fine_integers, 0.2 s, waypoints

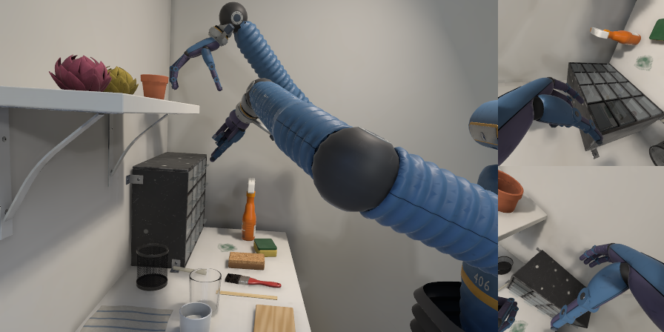R 855 -330 1391, 0 0 -100, 100 0 0, 116, tips 15 -27 139, 23 111 142, 6 111 142, -11 111 137. L 783 -238 1192, 61 4 -79, -9 100 -2, 46, tips 15 1 142, 15 -84 142, 6 -35 80, -9 -32 71. Camera 672 797 1315, 1 -99 -14, -100 -2 6
85504,-32997,139074,-22203,-22194,10,11620,1505,-2703,13872,2304,11070,14223,605,11095,14214,-1055,11150,13747,78261,-23815,119201,-1216,24761,75,4587,1520,132,14247,1501,-8443,14211,637,-3466,8038,-863,-3161,7095

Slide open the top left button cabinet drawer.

85517,-32982,139066,-22215,-22201,6,11620,1502,-2701,13873,2305,11069,14224,607,11094,14215,-1056,11148,13747,80311,-26389,116091,-226,24523,17,4595,1511,208,14213,1504,-8461,14213,640,-3456,8088,-862,-3116,7073
